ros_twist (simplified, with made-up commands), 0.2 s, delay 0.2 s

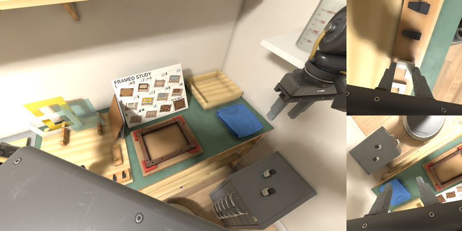R 450 -170 462, 0 0 -100, -42 91 0, 50. L 102 481 49, 0 -1 -100, -76 -65 1, 34. Base. Head 20 52. Camera 121 27 767, 58 21 -79, 34 -94 0

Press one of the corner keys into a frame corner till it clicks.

right_twist: {linear: {x: 0.000, y: 0.000, z: 0.000}, angular: {x: 0.00, y: 0.00, z: 0.00}}
right_gripper: {position: 0.050}
left_twist: {linear: {x: 0.193, y: -0.109, z: 0.075}, angular: {x: 0.03, y: 0.00, z: 0.52}}
left_gripper: {position: 0.000}
cmd_vel: {linear: {x: 0.000, y: 0.000}, angular: {z: 0.00}}
head: {pan: 0.00, tilt: 0.00}
